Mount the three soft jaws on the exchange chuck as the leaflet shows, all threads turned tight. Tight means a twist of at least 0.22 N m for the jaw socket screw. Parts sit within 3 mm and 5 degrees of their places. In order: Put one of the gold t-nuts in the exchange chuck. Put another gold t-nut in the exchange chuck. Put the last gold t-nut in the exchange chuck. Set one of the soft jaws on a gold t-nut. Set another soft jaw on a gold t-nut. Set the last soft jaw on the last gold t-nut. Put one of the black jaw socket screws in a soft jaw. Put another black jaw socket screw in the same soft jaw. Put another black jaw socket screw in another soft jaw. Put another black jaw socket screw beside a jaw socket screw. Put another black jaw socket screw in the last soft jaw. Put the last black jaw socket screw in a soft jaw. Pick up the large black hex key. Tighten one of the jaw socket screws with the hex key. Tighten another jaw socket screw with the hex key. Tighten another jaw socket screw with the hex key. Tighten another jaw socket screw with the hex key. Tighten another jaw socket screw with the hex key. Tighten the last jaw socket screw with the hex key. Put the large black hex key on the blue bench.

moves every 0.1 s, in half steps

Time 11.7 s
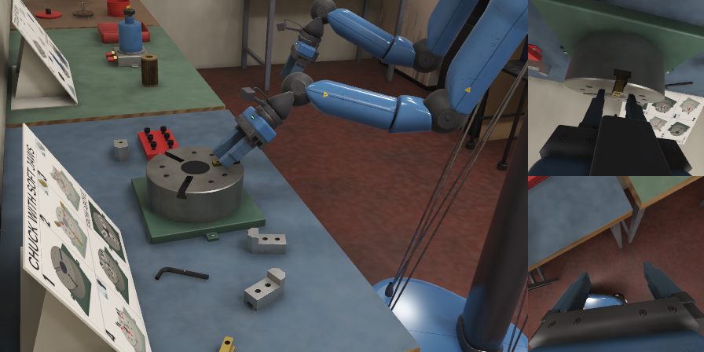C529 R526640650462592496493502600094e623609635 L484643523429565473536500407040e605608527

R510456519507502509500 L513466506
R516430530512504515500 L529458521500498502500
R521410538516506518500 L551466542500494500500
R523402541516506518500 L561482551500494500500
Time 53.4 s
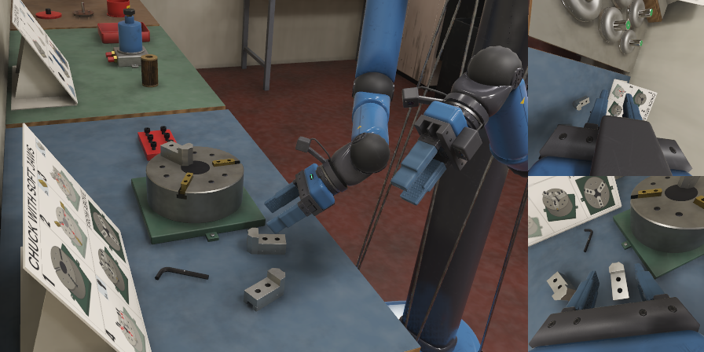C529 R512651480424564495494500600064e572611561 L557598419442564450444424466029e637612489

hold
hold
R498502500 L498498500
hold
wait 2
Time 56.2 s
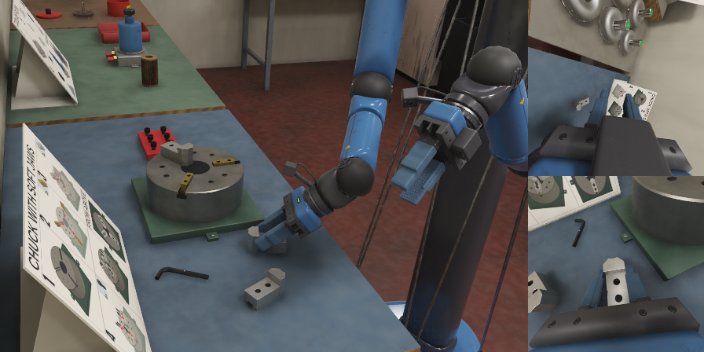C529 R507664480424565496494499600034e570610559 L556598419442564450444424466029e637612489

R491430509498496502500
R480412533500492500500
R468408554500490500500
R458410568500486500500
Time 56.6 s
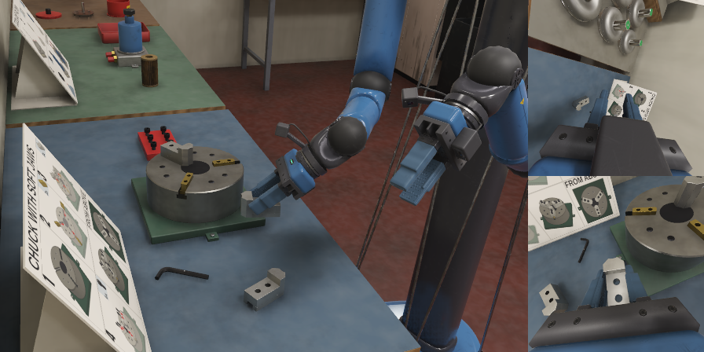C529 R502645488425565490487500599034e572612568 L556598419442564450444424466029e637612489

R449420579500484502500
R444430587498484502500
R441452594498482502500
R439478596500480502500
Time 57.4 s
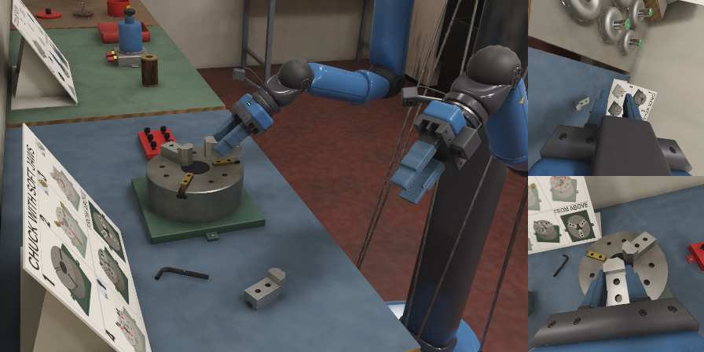C529 R481634521429565473464500593034e584612586 L556598420442564450444424467029e637612489

R493500511500498502500
R497498504
hold
hold
hold
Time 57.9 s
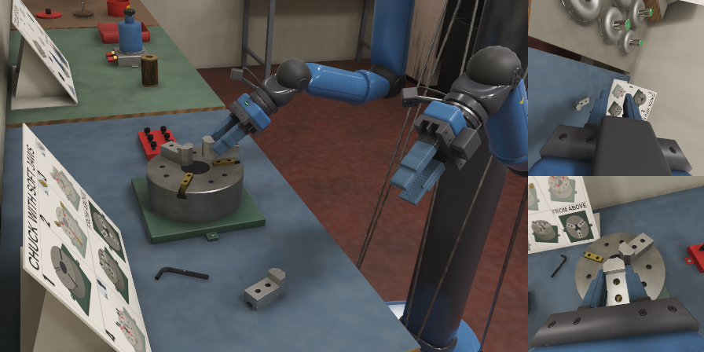C529 R480635522428564472464500593034e585612586 L556598419442564450444424467029e637612489

hold
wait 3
R500508502
R500518502
R502520502
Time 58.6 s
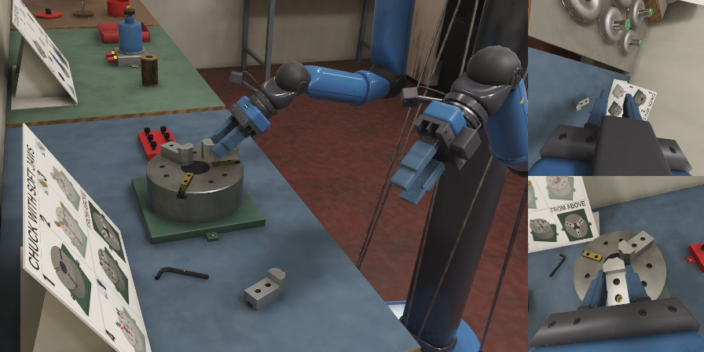C529 R480637522428564472464500593034e585611586 L556598419442564450444424467029e637612489

R502514502
R502512502
R502510500
R502504500
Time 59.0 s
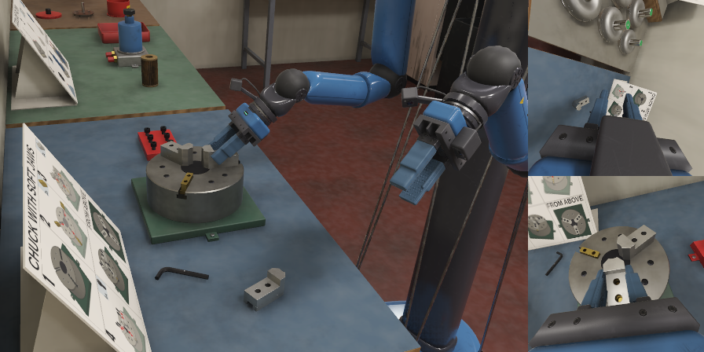C529 R480641522428564472464500593034e586611586 L556598419442564450444424466029e637612489

R502500500
R502500502500500500500
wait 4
R500502500500500500514
hold
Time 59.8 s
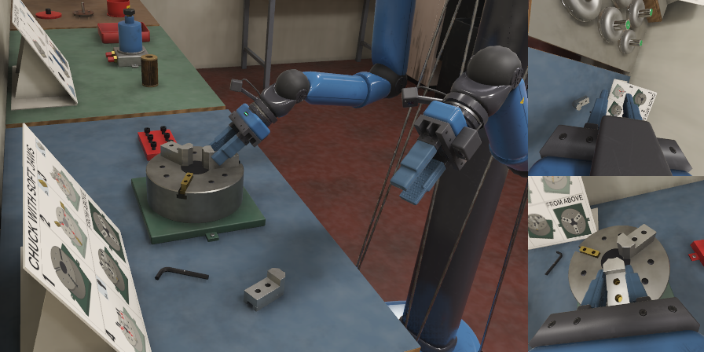C529 R480641522429564472464500593034e586611586 L556598419442564450444424466029e637612489

hold
hold
hold
hold
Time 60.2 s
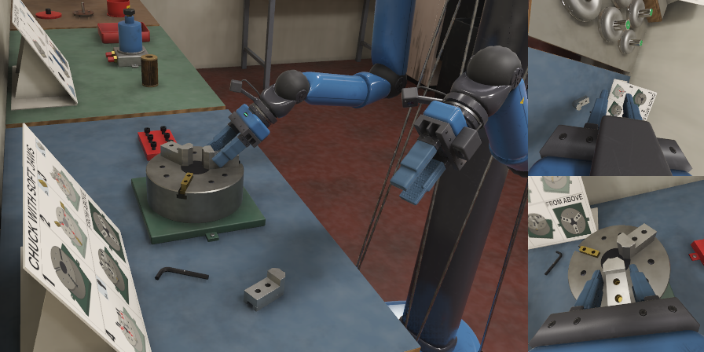C529 R480641522429564472464500593048e585611586 L556598419442564450444424466029e637612489

R500488500
R502468500
R496448502498502498500
R487436506491506495500
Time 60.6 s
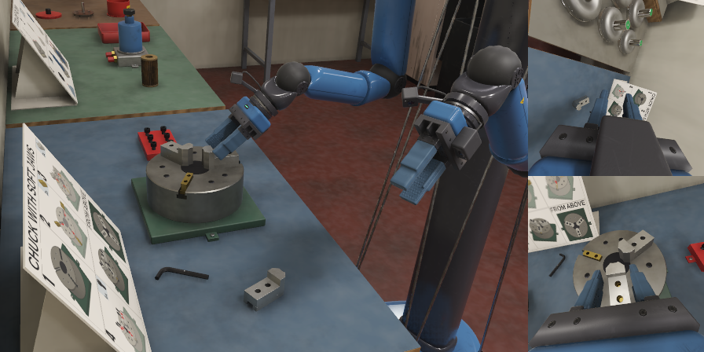C529 R480635522429564472464501593048e585612586 L556598420442564450444424467029e637612489

R473430511481512492500
R458428519468520486500
R452436522464522484500
R460448519470520488500
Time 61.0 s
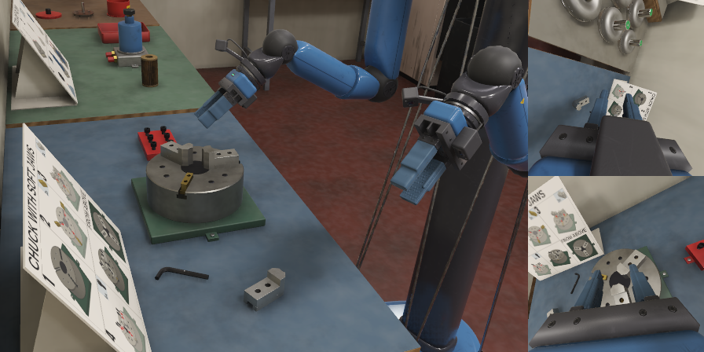C529 R473621525430565468476520595048e578612580 L556598419442564450444424467029e637612489

R475466511481514492500
R489486505
hold
R502498500500500500500
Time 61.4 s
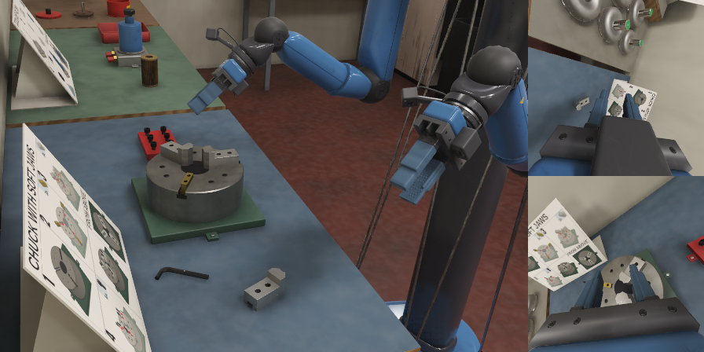C529 R469615527431564466484532593048e574612578 L556598419442564450444424467029e637612489

hold
R500500500
B501499496
B503495485
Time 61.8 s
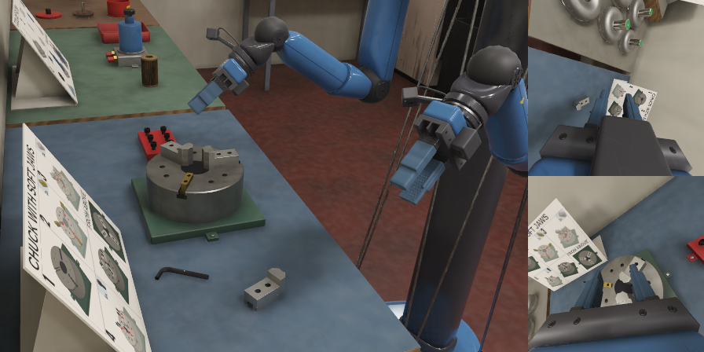C529 R469615527431564466485532593048e574612578 L556598420442564450444424467029e636612489

B504490469
B505485455
B506481444
B507479436
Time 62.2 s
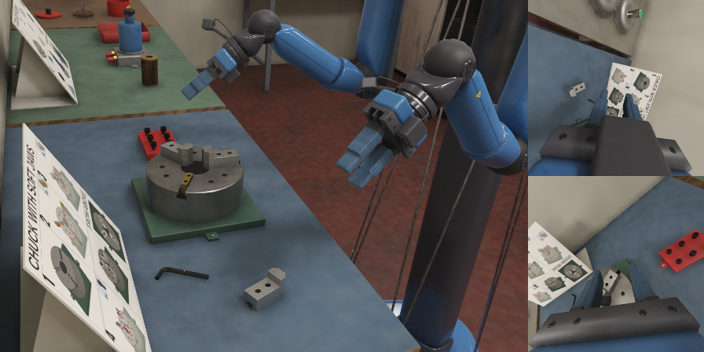C529 R461615551427564476497532595048e572612588 L534598433436564458441424474029e622612491

B508478432
B508478433
B507480439
B505484448
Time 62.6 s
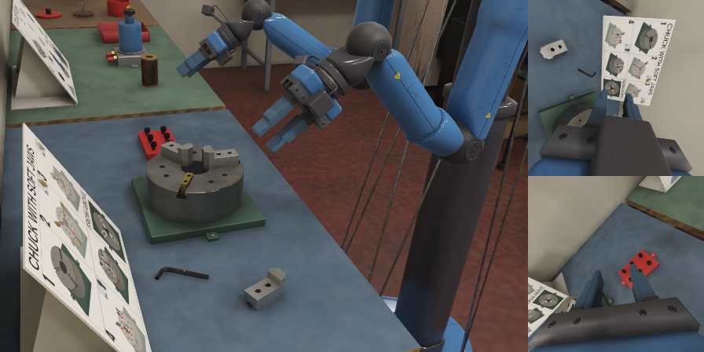C529 R456616590424564491516533593048e572612603 L503598460429564471436424487029e602612499

B504488460
B503492476
hold
hold
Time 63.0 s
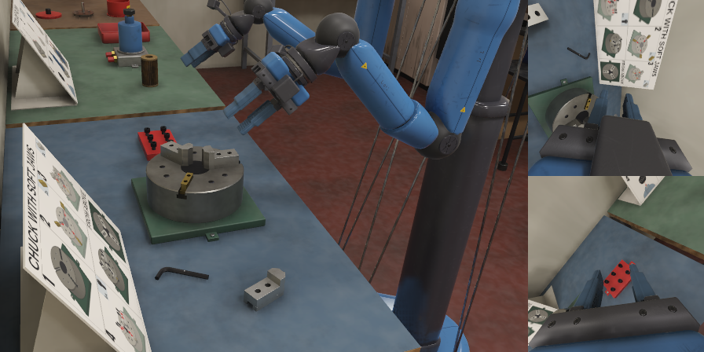C529 R456616606423564497523533592048e573612609 L493598472427564477436424492029e594612503

hold
hold
hold
hold
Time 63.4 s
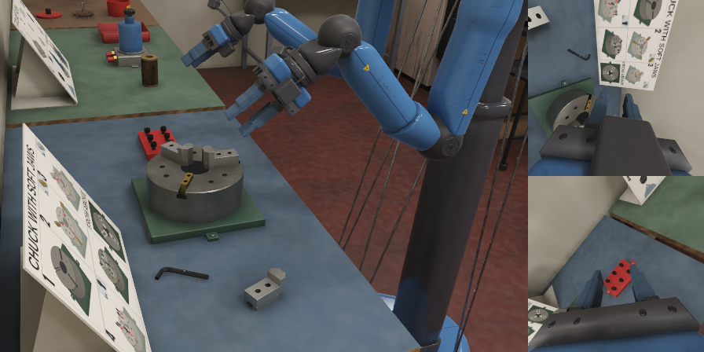C529 R457615605423564497523532592048e573612609 L493598471427564477436424492029e595612502

L505518493472524485534
L512536480446550472500
L513544476440560467500
L513542476440560467500
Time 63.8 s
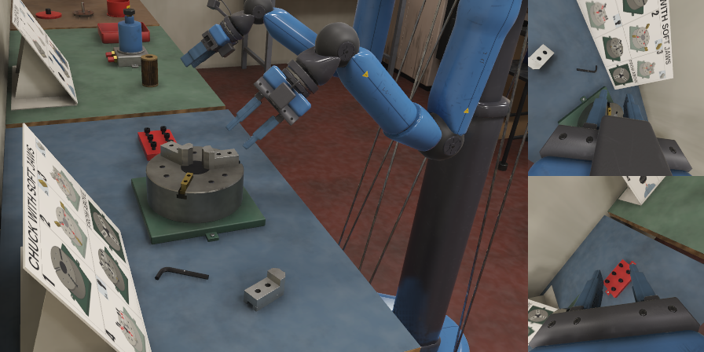C529 R456615605423564497523532592048e573612609 L495604468431569478428440535039e596612502

L513542478440562467500
L513542478442564467500
L514542480444564467500
L514542480446566466500
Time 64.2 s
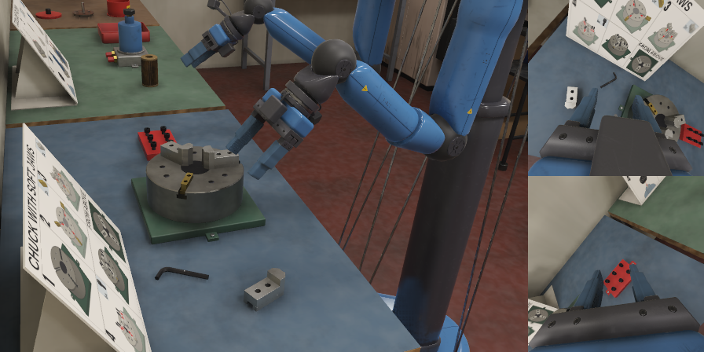C529 R456615605423564497523532592048e573612609 L497613464437575477444478580064e597612502

L513542478447568466500
L513542476449568466500
L513542476450568468500
L513540478452572468500
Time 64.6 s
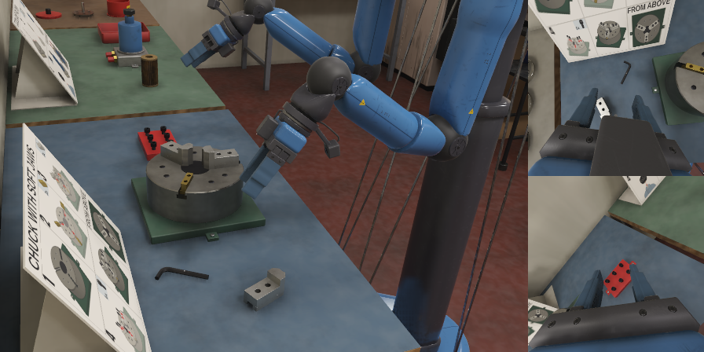C529 R456615605423564497523532592048e573612609 L501624458446581476500528596064e597612502

L514540480455572465500
L514540480455572465500
L513542478458576467500
L513542478460576467500
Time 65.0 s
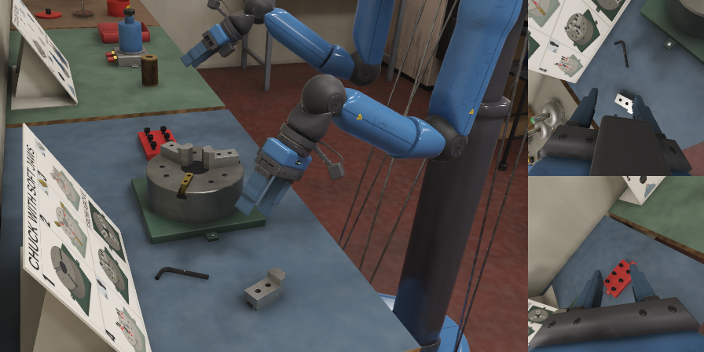C529 R456615605423564497523532592048e573612609 L504633454455586476558549565064e597612501

L513540478462576466500
L513540478464578466500
L513540478466578466500
L514542480468578466500
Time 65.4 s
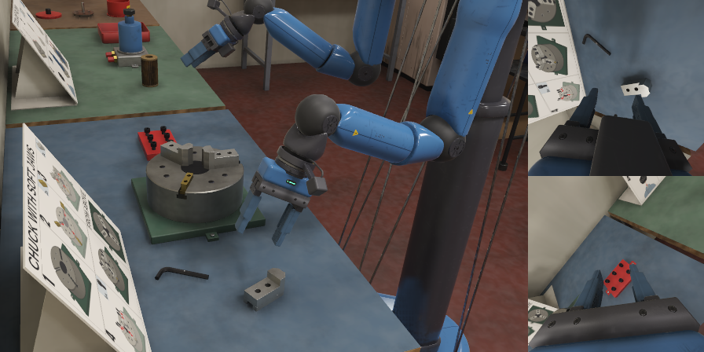C529 R457615605423564497523532592048e573612609 L506642449464590476592539506064e595611500

L514540480470580467500
L513540478472580467500
L513540478474580467500
L512536480476576469500
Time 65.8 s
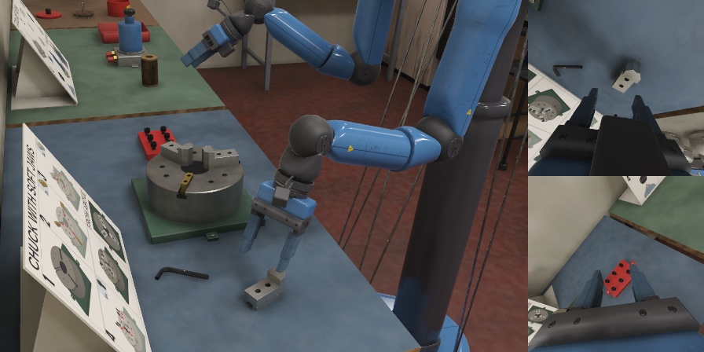C529 R457615605423564497523532592048e573612609 L509652444472593476583510445064e593611498

L508522487486548482500
L503508496495516493500
hold
L500498502500500500500
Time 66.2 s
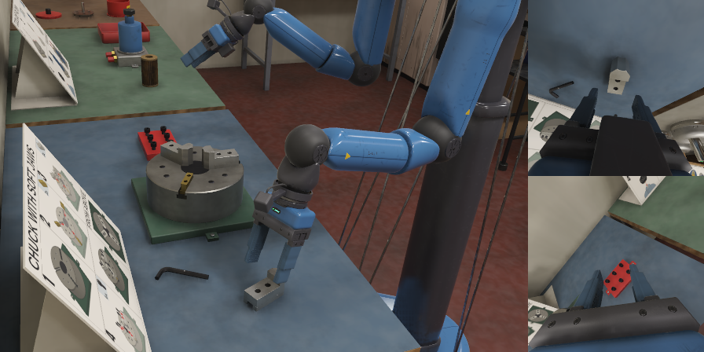C529 R456615605423564497523532592048e573612609 L510655442476594476569499428063e592611498

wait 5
L502500500
hold
hold
hold
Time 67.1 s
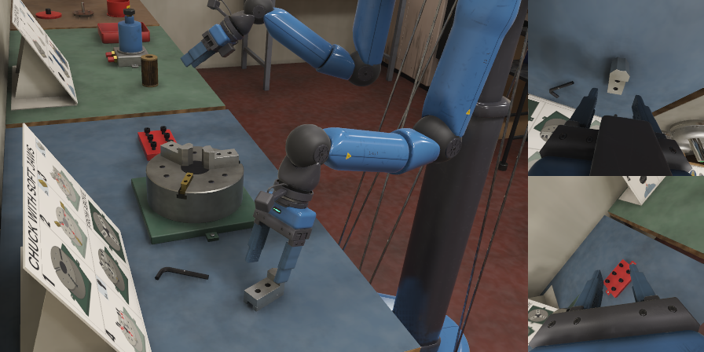C529 R456615605423564497523532592048e573612609 L511655442476594476569499428063e592611498

L500522498
L500544498502500502500
L498548496
L496540497
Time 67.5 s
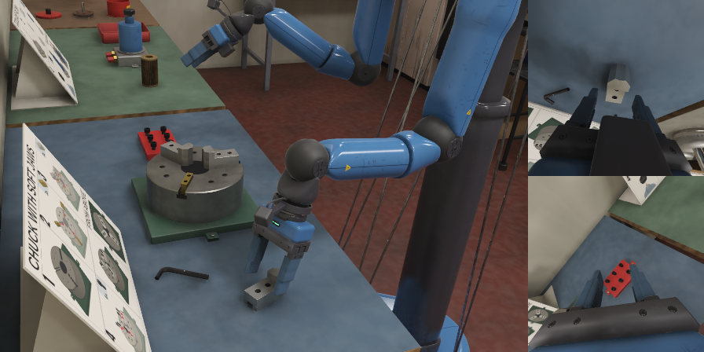C529 R456615605423564497523532592048e573612609 L511661442475594477569500428063e593611498

L496534497
L496530497
L498518498
hold
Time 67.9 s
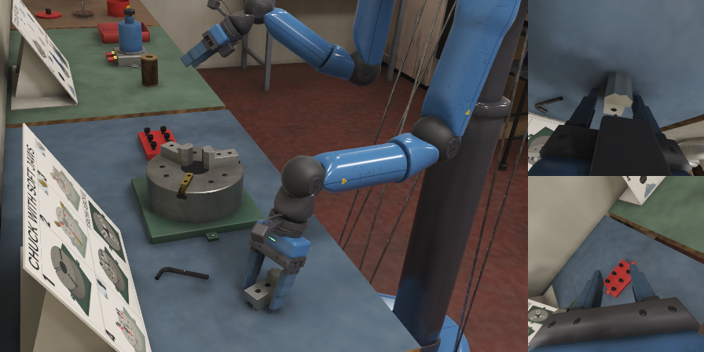C529 R456615605423564497523532592048e573612609 L509669441475594477569500428063e592611497

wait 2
L500500500500500500460
L500500500500500500460
L500500500500500500460
hold
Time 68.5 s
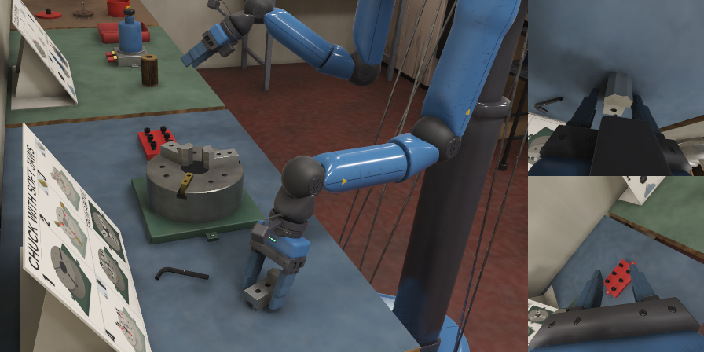C529 R456615605423564497523532592048e573612609 L509669441475594477569500428061e592611497

L500498500500500500460
L500498500500500500461
hold
hold
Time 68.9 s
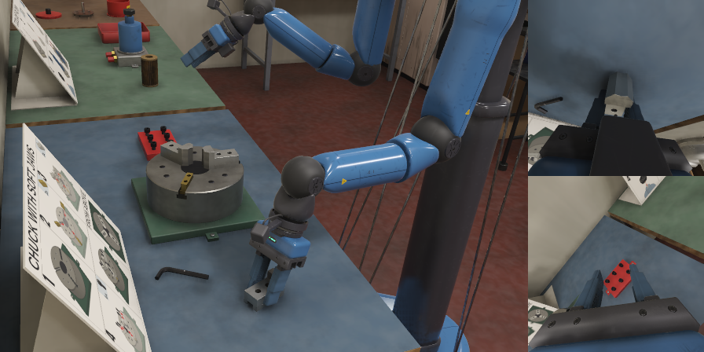C529 R456615605423564497523532592048e573612609 L509669441475594477569500428034e592611497

L500486500
L500464500
L491444511500496500500
L480436533500490500500
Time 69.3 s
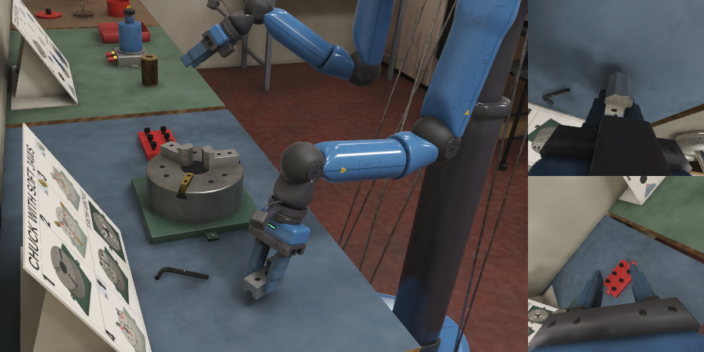C529 R456615605423564497523532592048e573612609 L508661443476594476571500429034e592611497

L465434557500484498500
L451442575502478498500
L442452584502474500500
L440456588502472500500
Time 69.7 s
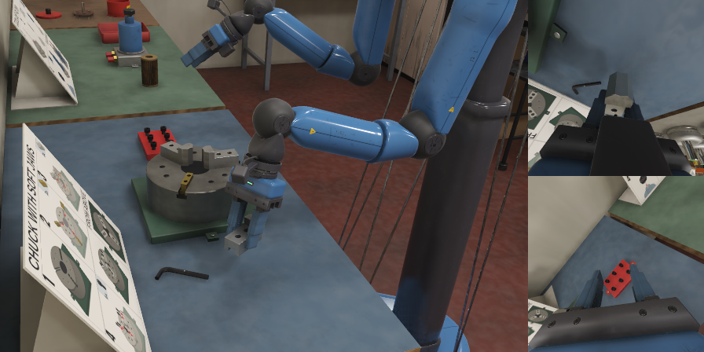C529 R456615605423564497523532592048e573612609 L497649459481594473582500443034e585609499

L442460588502472500500
L442462588502474500500
L441468590500474500500
L441472592500472500500
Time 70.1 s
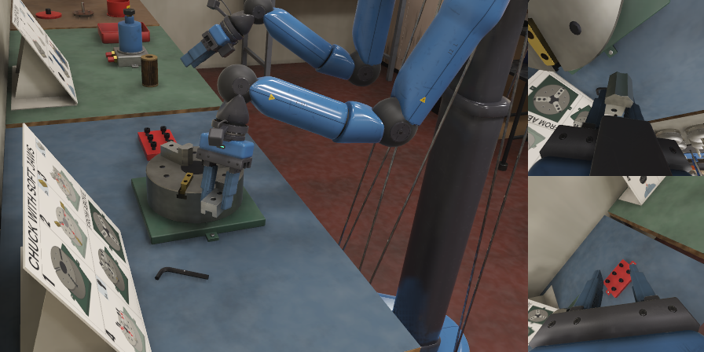C529 R456615605423564497524532592048e573612609 L484643479487594469592500461034e571605502

L441476592500472500500
L441478590500472500500
L449482577498476502500
L463486557500484502500
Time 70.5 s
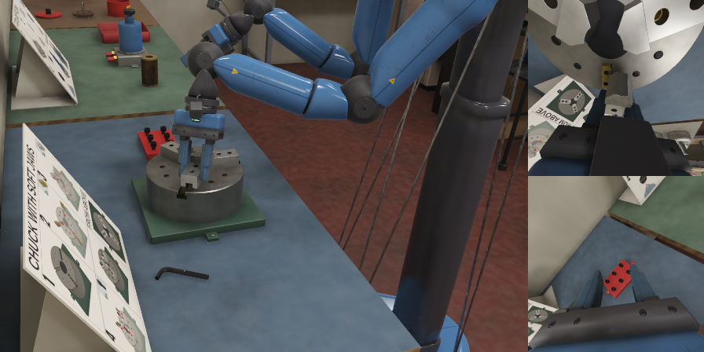C529 R456616605423564497524532592048e573612609 L472639497493594466598500480034e556597509

L478490537500490502500
L488490520500494502500
L495492509
L499496506500498500500
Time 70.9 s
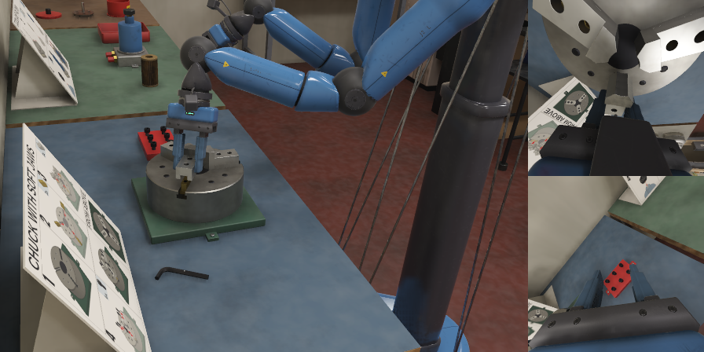C529 R456615605423564497523532592048e573612609 L469638501494594466599500484034e552594512

hold
hold
L500494500
hold
hold
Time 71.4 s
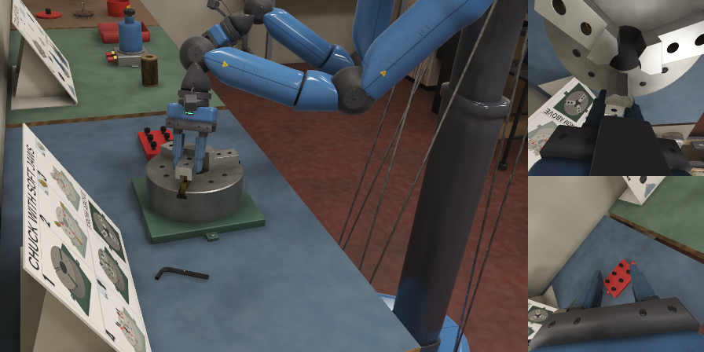C529 R456615605423564497523532592048e573612609 L469638501495594466599500485034e551594512

hold
hold
L500506504502500500500
L499516506
L500516504
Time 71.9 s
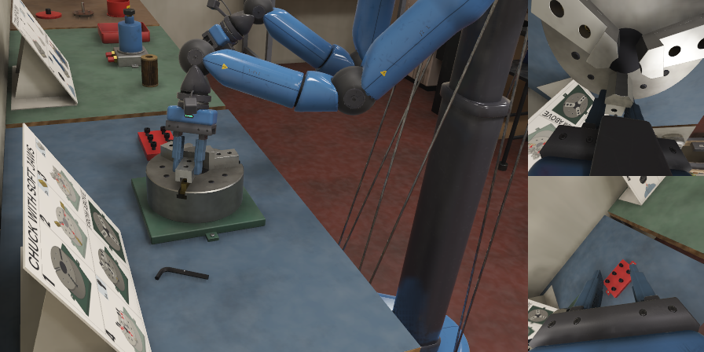C529 R456615605423564497523532592048e573612609 L469641501495594467599500485034e551594512

L500512502
L500508502
L502506502
L502504502
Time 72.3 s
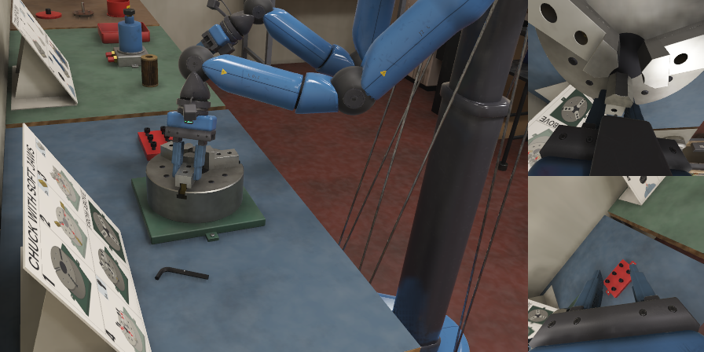C529 R456615605423564497523532592048e573612609 L469643502495594467599500485034e551594512

hold
hold
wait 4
R502498500500500500486 L500500500500500500514
hold
